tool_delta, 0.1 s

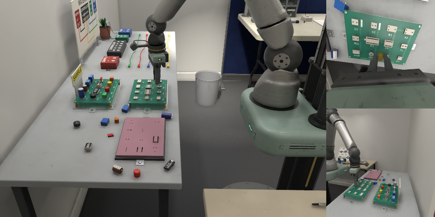R -26 485 1073, 0 100 0, -22 0 98, 17. Base. Camera 559, 0 50 87, 100 0 0

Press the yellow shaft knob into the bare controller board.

R489517505500500499483 B500500500
